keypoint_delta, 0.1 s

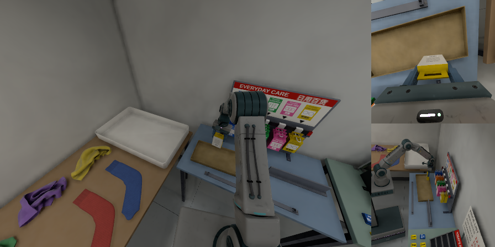R 224 666 582, -5 100 -7, -86 0 52, 65. Base. Camera 816, 0 68 74, 100 0 0

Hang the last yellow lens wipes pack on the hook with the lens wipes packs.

R508447495482500492512500516
